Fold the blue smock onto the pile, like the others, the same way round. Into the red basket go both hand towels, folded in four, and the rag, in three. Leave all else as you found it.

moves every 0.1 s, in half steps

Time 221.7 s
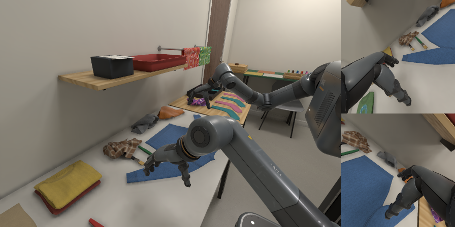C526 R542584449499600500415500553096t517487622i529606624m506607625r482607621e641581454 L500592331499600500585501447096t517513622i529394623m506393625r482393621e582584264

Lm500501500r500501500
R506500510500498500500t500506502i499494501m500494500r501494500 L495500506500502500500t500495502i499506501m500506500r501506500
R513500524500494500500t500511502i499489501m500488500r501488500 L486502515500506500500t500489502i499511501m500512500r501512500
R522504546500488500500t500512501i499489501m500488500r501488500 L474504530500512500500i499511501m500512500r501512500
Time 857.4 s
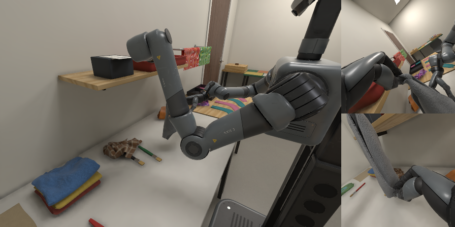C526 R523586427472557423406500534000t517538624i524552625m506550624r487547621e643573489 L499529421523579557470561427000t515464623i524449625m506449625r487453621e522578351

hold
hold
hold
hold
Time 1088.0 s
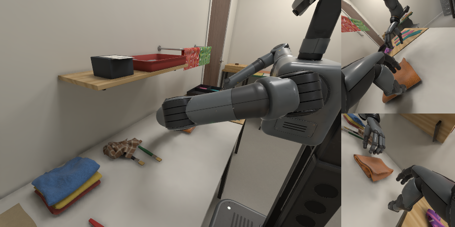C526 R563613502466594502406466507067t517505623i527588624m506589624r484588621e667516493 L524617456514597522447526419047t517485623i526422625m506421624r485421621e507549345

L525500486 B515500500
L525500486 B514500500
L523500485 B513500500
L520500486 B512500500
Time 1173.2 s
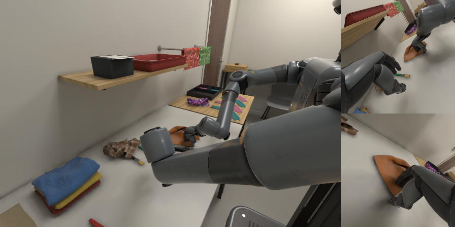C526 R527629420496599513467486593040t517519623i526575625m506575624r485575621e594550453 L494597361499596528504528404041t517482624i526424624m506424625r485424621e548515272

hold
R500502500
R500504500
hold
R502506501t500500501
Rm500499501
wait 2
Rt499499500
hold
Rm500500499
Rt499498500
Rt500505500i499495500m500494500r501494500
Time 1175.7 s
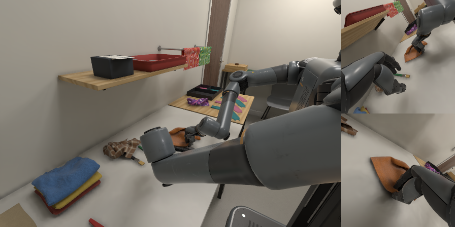C526 R527629421495599513467486593007t517533624i524556625m506557625r487554621e594550453 L494597361499596528504528404041t517482624i526424624m506424625r485424621e548515272

Rt500506500i499493499m500494500r500495500
Rt500507500i500497499m500494500r500496500
Rt501511497i499491497m500495498
Rt503528489i498481493m500490495
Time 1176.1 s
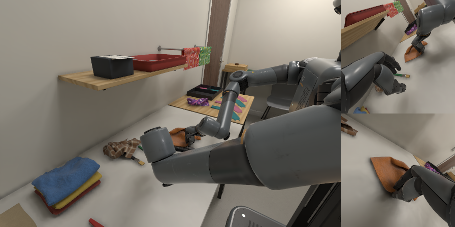C526 R527629421495599514467486593003t517535625i524555626m506554626r487548621e594550453 L494597361499596528504528404041t517482624i526424624m506424625r485424621e548515272

R501506498t505541479i498472487m500486492
Rt507544475i498470485m500485492
hold
hold
Rt507544475
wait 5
R502508501
hold
R503506499
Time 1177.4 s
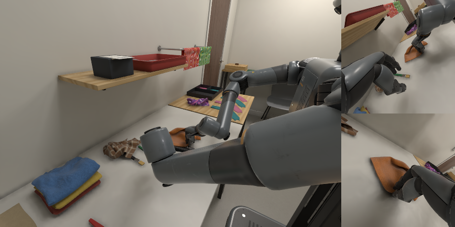C526 R527629421495599513467486593001t517536624i524553626m506554625r487548621e594550453 L494597361499596528504528404041t517482624i526424624m506424625r485424621e548515272

hold
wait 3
R500496500
R499482502500498500500
R500464504502496501500
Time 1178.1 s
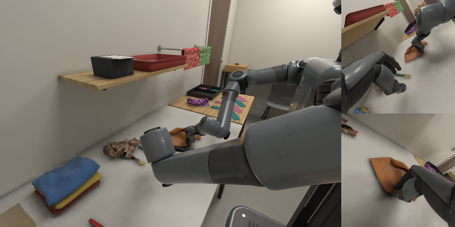C526 R527628421495599513466486593001t517536624i524553626m506553625r487548621e594549453 L494597361499596528504528404041t517482624i526424624m506424625r485424621e548515272

R499450506502494501500
R498446508502490501500e502464519
R497448510502486501500e506460523
R496448512504484502500e510462525
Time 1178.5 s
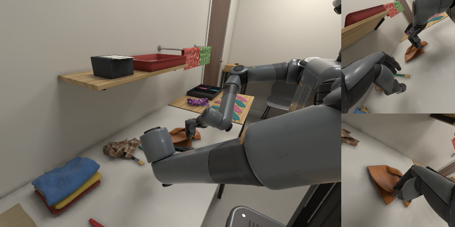C526 R527617422493599514460484590001t517536624i524553626m506553625r487548621e595542458 L494597361499596528504528404041t517482624i526424624m506424625r485424621e548514272

R497448514504482502500e516464530
R498448517502480501500e518460531
R498450517502480501500
R499460515502484501500
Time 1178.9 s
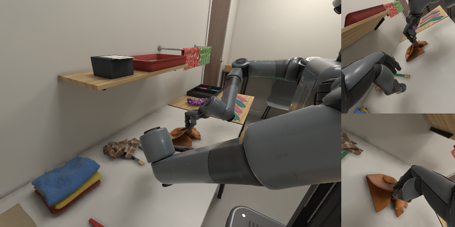C526 R526606426490598515448482583001t517536624i524553626m506553625r487548621e599534464 L494597361499596528504528404041t517482624i526424624m506424625r485424621e548515272

R498472513502488501500
R499486506
R501496503
hold
hold
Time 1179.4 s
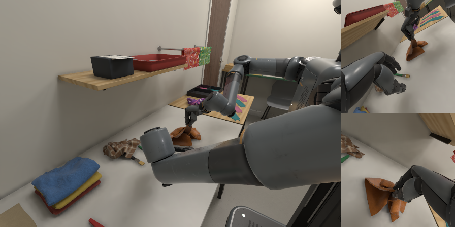C526 R526602427489598515443481580001t517536624i524553626m506553625r487548621e601531467 L494597361499596528504528404041t517482624i526424624m506424625r485424621e548515272

hold
hold
R499488506500494500500
R499472511502490501500
R500454518502486501500
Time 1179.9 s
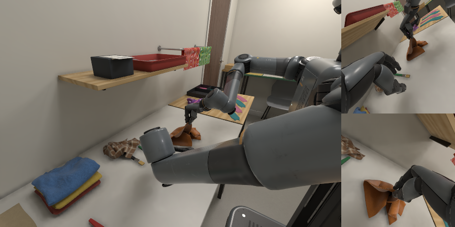C526 R526598429488598516440480577001t517536624i524553626m506553625r487548621e603529468 L494597361499596528504528404041t517482624i526424624m506424625r485424621e548515272

R502444523502482501500e531458527
R503438526502480501500e539454530
R504436524502480501500e543456530
R505436522501482503500e546460529
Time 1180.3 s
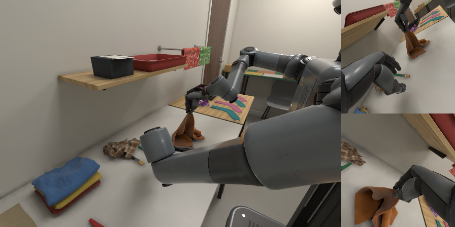C526 R526585434485598515429479567001t518536624i524554626m506553625r487548621e611520474 L494597361499596528504528404041t517482624i526424624m506424625r485424621e548515272

R507436521501482503500e546464525
R507436521502482501500e547468523
R505438521502484501500e543466517
R506438519501484503500
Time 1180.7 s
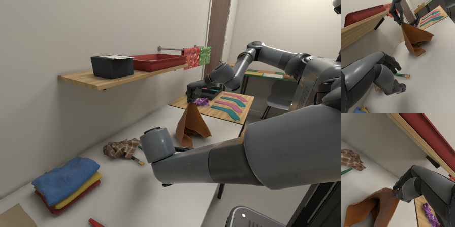C526 R528571438481597514422477558001t518536624i524554626m506553625r487548621e620513479 L494597361499596528504528404041t517482624i526424624m506424625r485424621e548515272

R507436517501484503500
R509434518501486503500
R509436518502486501500
R509436518502486501500
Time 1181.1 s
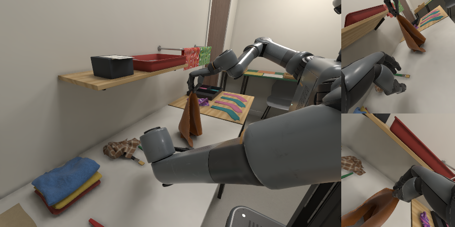C526 R529557442478597513416475548001t518536624i524554626m506553625r487548621e630507482 L494597361499596528504528404041t517482624i526424624m506424625r485424621e548515272

R510436516501488503500e545472504
R512436517501490503500
R513434515502490501500
R513436515502490501500
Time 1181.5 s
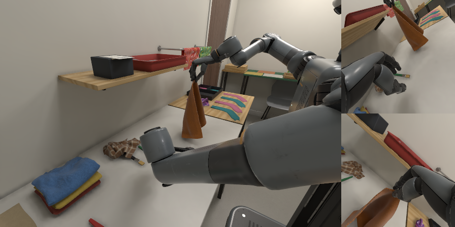C526 R532543445476596512413473541001t518536624i524554626m506553625r487548621e640502483 L494597361499596528504528404041t517482624i526424624m506424625r485424621e548515272

R513438513500490500500
R513450511500494500500
R509464509500496500500
R504480504
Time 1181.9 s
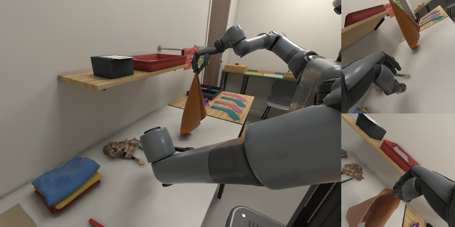C526 R534534447475596510411473537001t519536624i524554626m506552625r487548621e646499483 L494597361499596528504528404041t517482624i526424624m506424625r485424621e548515272

hold
hold
hold
hold
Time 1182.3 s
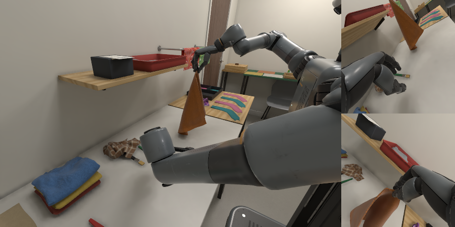C526 R534533447475596510411473537001t519536624i524554626m506552625r487548621e646499483 L494597361499596528504528404041t517482624i526424624m506424625r485424621e548515272

hold
hold
hold
hold
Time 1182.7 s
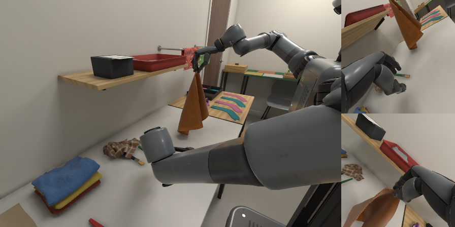C526 R534533447475596510411473537001t519536624i524554626m506552625r487548621e646499483 L494597361499596528504528404041t517482624i526424624m506424625r485424621e548515272

hold
hold
hold
hold
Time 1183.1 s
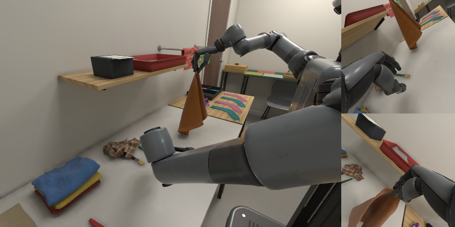C526 R534533447475596510411473537001t519536624i524554626m506552625r487548621e646499483 L494597361499596528504528404041t517482624i526424624m506424625r485424621e548515272

hold
hold
hold
hold
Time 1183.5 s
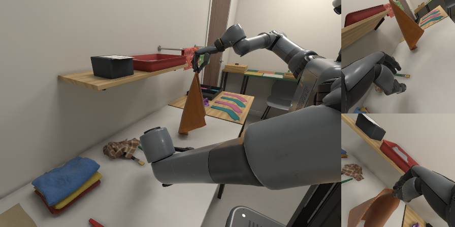C526 R534533447475596510411473537001t519536624i524554626m506552625r487548621e646499483 L494597361499596528504528404041t517482624i526424624m506424625r485424621e548515272

hold
hold
hold
hold
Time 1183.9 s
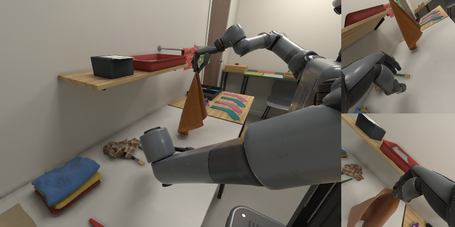C526 R534533447475596510411473537001t519536624i524554626m506552625r487548621e646499483 L494597361499596528504528404041t517482624i526424624m506424625r485424621e548515272

hold
hold
hold
hold
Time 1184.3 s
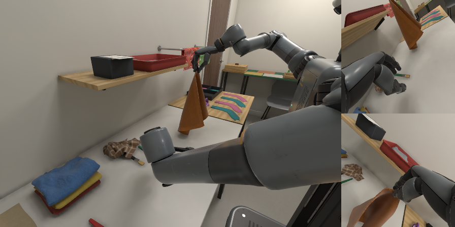C526 R534533447475596510411473537001t519536624i524554626m506552625r487548621e646499483 L494597361499596528504528404041t517482624i526424624m506424625r485424621e548515272

hold
hold
hold
hold
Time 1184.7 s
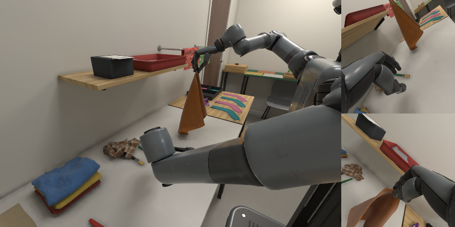C526 R534533447475596510411473537001t519536624i524554626m506552625r487548621e646499483 L494597361499596528504528404041t517482624i526424624m506424625r485424621e548515272

hold
hold
hold
hold
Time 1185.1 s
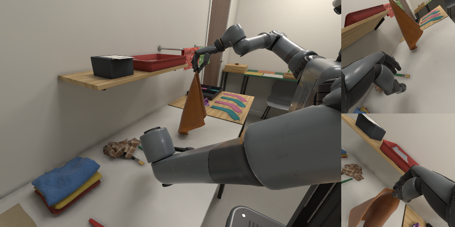C526 R534533447475596510411473537001t519536624i524554626m506552625r487548621e646499483 L494597361499596528504528404041t517482624i526424624m506424625r485424621e548515272

hold
hold
hold
hold
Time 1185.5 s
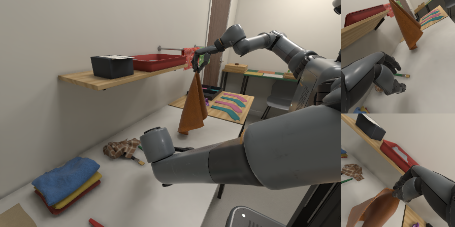C526 R534533447475596510411473537001t519536624i524554626m506552625r487548621e646499483 L494597361499596528504528404041t517482624i526424624m506424625r485424621e548515272

hold
hold
hold
hold
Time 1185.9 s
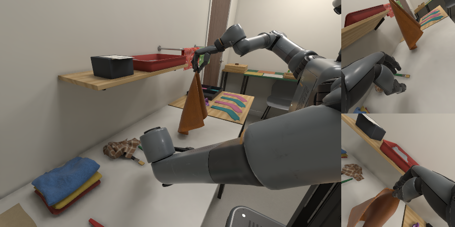C526 R534533447475596510411473537001t519536624i524554626m506552625r487548621e646499483 L494597361499596528504528404041t517482624i526424624m506424625r485424621e548515272

hold
hold
hold
hold
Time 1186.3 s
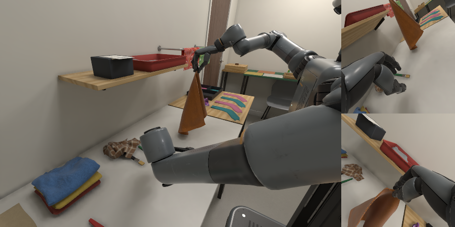C526 R534533447475596510411473537001t519536624i524554626m506552625r487548621e646499483 L494597361499596528504528404041t517482624i526424624m506424625r485424621e548515272

hold
hold
hold
hold
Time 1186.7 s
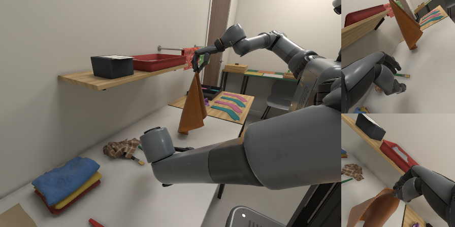C526 R534533447475596510411473537001t519536624i524554626m506552625r487548621e646499483 L494597361499596528504528404041t517482624i526424624m506424625r485424621e548515272

hold
hold
hold
hold
